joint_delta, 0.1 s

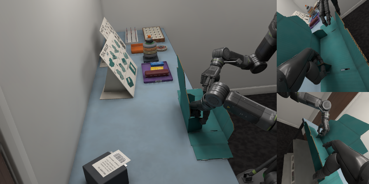R joints 5 28 -12 122 58 -63 -26, 394 -111 963, 23 31 -92, 55 74 38, 96, tips 15 -12 123, 24 105 125, 7 106 126, -10 40 67, -22 39 60. L joints 41 25 -36 89 62 -76 -41, 504 97 941, 11 2 -99, -28 96 -1, 0, tips 17 -37 105, 19 -51 108, 7 -46 61, -10 -42 56, -22 -42 51. Torso joints 388. Base. Camera 747 1003 1617, 1 -88 -48, -100 4 -8

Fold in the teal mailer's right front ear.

R530493496422551518424500t500500500i500502499r500500500l500500500 L495497497482503502492500t504477486i506522481m500501501r499500501l500500500 T499 B500500500
